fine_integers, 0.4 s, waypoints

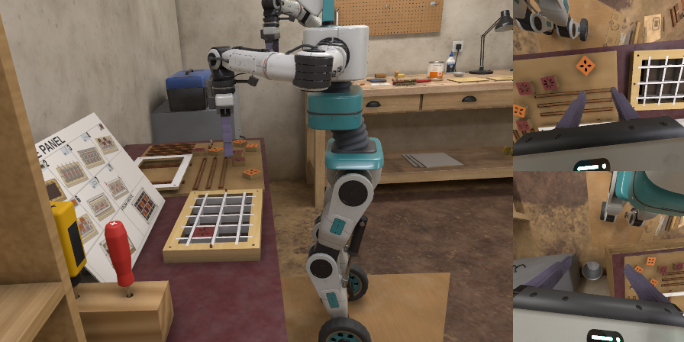R 310 -208 281, 0 0 -100, 0 100 0, 128. L 331 407 116, 0 1 -100, -30 95 1, 60. Base. Camera -19 1447 450, 23 -91 -35, -97 -23 -5
30954,-20795,28127,4,31413,-14,12800,33099,40669,11630,-4785,31007,100,6045,0,0,0

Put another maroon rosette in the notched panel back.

30972,-20799,28117,4,31416,2,12800,34558,28559,11045,-5408,30954,-50,6045,0,-1,2
